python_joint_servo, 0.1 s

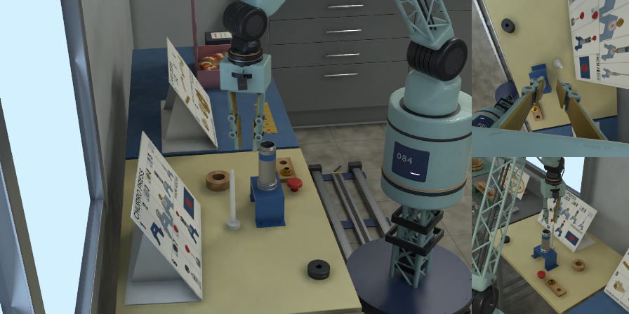R joints 17 30 102 0 49 139, 733 -219 1104, -1 0 -100, 40 -92 -1, 36. Torso joints 152. Base. Camera 2008 785 1993, -67 -55 -50, -63 78 -2
arm.servo_j([0.300, 0.517, 1.785, -0.005, 0.852, 2.432])
arm.gripper.move(0.036)
torso.move(0.152)
base.move(0.000, 0.000, 0.000)

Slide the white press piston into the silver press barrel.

arm.servo_j([0.298, 0.572, 1.707, 0.003, 0.863, 2.174])
